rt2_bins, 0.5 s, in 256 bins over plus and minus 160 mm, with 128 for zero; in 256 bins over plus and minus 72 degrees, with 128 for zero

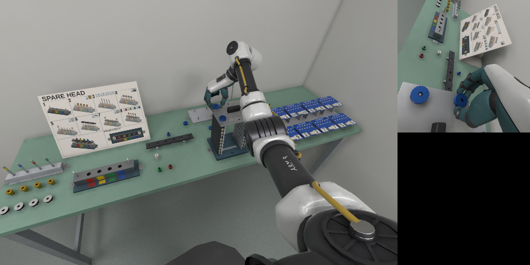R 582 -398 244, 0 0 -100, 51 86 0, 20, tips 14 27 124, 23 63 125, 6 62 125, -10 43 56, -22 42 51. Base. Head -28 45. Camera 68 -43 713, 62 -33 -71, -47 -88 0

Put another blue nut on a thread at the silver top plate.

0 128 127 128 128 127 60 241 128 128 128 128 128 128 128 128 128 128 128 128 128 128 128 128 128 128 128 128
